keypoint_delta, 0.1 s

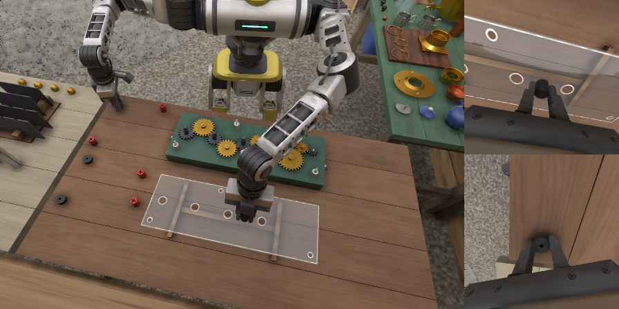R -403 703 630, 0 100 0, 18 0 -98, 28. L 51 659 200, -5 97 -25, 98 -1 -20, 23. Base. Camera 1559, 2 86 51, 100 -2 0

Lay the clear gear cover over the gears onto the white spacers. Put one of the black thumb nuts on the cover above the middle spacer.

R500500501505500471495500526 L503462520477500504522500495 B500500500
